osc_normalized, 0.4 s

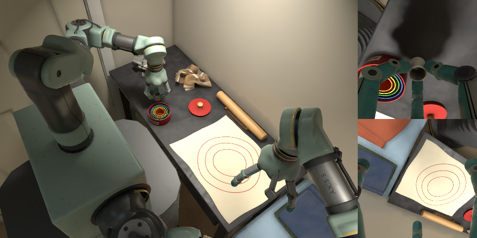R 387 -234 1092, 0 0 -100, 0 100 0, 142, tips 0 -82 147, 71 41 147, -71 41 147. L 385 340 897, 0 0 -100, 40 92 0, 23, tips 0 20 146, 17 -10 145, -16 -9 145. Base. Camera 32 -342 1732, 34 50 -80, 84 -55 2

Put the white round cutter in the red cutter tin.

[0.000, 0.000, 0.000, 0.000, 0.000, 0.000, -1.00, 0.000, 0.000, 0.000, 0.000, 0.000, 0.000, 0.000, 0.000, 0.000, -0.073, -0.171, 0.086, 0.000, 0.000, 0.000, 0.88, 0.000, 0.000, 0.000, 0.000, 0.000, 0.000, 0.000, 0.000, 0.000, 0.000, 0.000, 0.000]
